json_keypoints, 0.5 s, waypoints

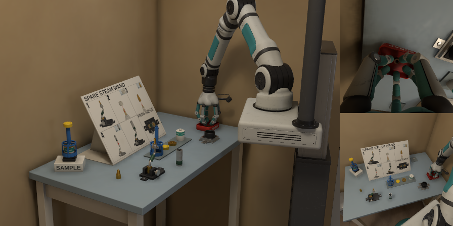R 370 -414 36, 0 0 -100, 81 59 0, 32, tips 0 -24 147, 23 -7 147, 14 19 146, -14 20 147, -23 -8 146. Base. Camera 10 1860 814, 22 -93 -31, -97 -24 1
{"arm": {"points": [369.8, -414.9, 156.4, 348.9, -429.7, 36.3, 390.7, -399.0, 36.5], "thumb": [0.0, -24.2, 146.7], "index": [22.6, -7.2, 146.6], "middle": [13.8, 18.8, 146.3], "ring": [-14.3, 19.7, 146.5], "little": [-23.1, -7.8, 146.4]}, "base": [0.0, 0.0, 0.000]}

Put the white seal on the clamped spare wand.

{"arm": {"points": [416.9, -413.9, 221.4, 395.7, -428.9, 101.4, 438.3, -399.1, 101.4], "thumb": [0.0, -24.1, 146.7], "index": [22.7, -7.3, 146.7], "middle": [14.1, 19.3, 146.2], "ring": [-14.7, 19.7, 147.3], "little": [-24.0, -8.0, 146.2]}}
